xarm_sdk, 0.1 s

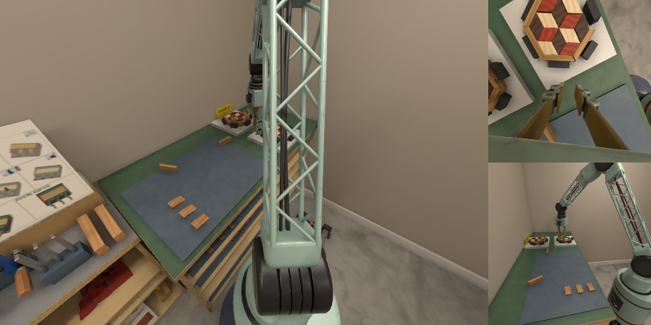R 501 -579 116, -1 -4 -100, -81 58 -1, 29. Base. Head -52 41. Camera 32 144 601, 47 -59 -66, -79 -62 0
arm.set_servo_cartesian([500.6, -579.2, 115.5, -179.4, -2.2, -125.7])
arm.set_gripper_position(141)
base.move(0.0, 0.0, 0.0)
head.move(-51.9, 41.0)

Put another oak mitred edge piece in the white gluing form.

arm.set_servo_cartesian([537.4, -545.2, 115.7, -179.2, -1.8, -117.9])
